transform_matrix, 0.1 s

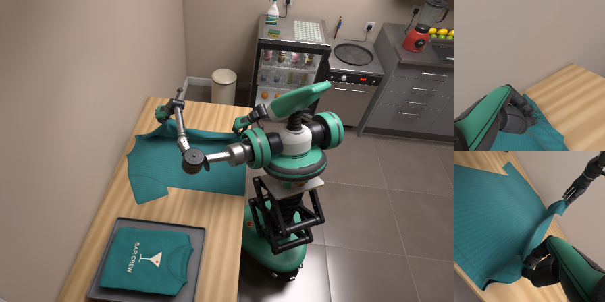R 355 159 101, 21 -5 -98, 24 97 1, 1, tips 15 36 125, 21 51 126, 4 52 126, -12 47 122, -28 49 110. L 517 541 194, 26 -18 -95, -57 -82 0, 0, tips 14 -38 125, 21 -52 126, 4 -52 126, -12 -47 122, -28 -49 110. Base. Camera -767 720 1364, 61 -27 -75, -35 -94 5
right matrix: -0.948 0.238 0.212 0.355 0.233 0.971 -0.046 0.159 -0.217 0.006 -0.976 0.101; gripper: 0.001; thumb: 0.015 0.036 0.125; index: 0.021 0.051 0.126; middle: 0.004 0.052 0.126; ring: -0.012 0.047 0.122; little: -0.028 0.049 0.110
left matrix: 0.782 -0.566 0.260 0.517 -0.536 -0.824 -0.184 0.541 0.318 0.005 -0.948 0.194; gripper: 0.000; thumb: 0.014 -0.038 0.125; index: 0.021 -0.052 0.126; middle: 0.004 -0.052 0.126; ring: -0.012 -0.047 0.122; little: -0.028 -0.049 0.110
base: 0.000 0.000 0.000

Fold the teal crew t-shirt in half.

right matrix: -0.940 0.247 0.236 0.348 0.240 0.969 -0.056 0.163 -0.243 0.004 -0.970 0.097; gripper: 0.000; thumb: 0.020 0.074 0.105; index: 0.019 0.029 0.115; middle: 0.005 0.040 0.120
left matrix: 0.797 -0.531 0.288 0.497 -0.495 -0.847 -0.191 0.551 0.346 0.009 -0.938 0.184; thumb: 0.020 -0.078 0.104; index: 0.019 -0.029 0.115; middle: 0.005 -0.041 0.120; ring: -0.012 -0.048 0.122; little: -0.028 -0.050 0.110
